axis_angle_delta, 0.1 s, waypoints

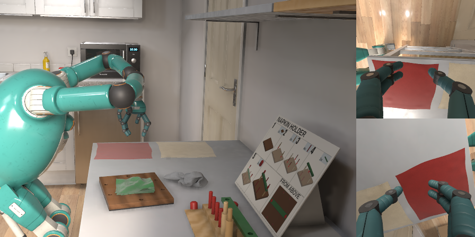R 447 -100 110, 1 0 -100, -93 38 -1, 52, tips 0 -36 145, 12 34 147, -12 34 147. L 438 141 107, 0 1 -100, 100 -3 0, 52, tips 0 35 145, 12 -34 147, -12 -34 146. Base. Camera 305 -1797 559, 19 96 -22, 98 -18 3

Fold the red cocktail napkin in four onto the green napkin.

right position: -3.8 0.3 -2.4; rotation: 0.02 0.01 1.00 13.0; gripper: 5.3; thumb: 0.0 0.0 0.0; index: 0.0 0.0 0.0; middle: 0.0 0.1 -0.1
left position: -2.7 -2.8 -2.4; rotation: -0.57 -0.82 0.00 0.3; gripper: 5.2; thumb: 0.0 0.0 0.0; index: 0.0 0.0 -0.1; middle: 0.0 0.0 0.0
base: 0.0 0.0 0.0
